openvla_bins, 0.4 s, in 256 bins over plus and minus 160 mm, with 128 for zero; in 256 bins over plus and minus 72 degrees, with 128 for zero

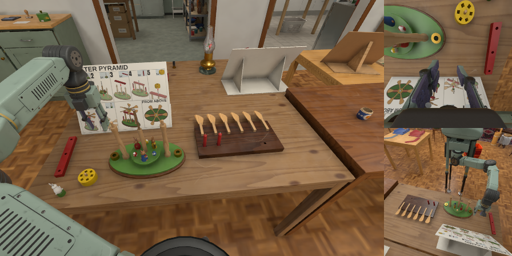R -350 -13 649, 0 72 69, -99 8 -8, 40. Base. Camera 591, 0 -72 -69

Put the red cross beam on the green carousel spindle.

48 166 143 128 123 124 116 128 128 128
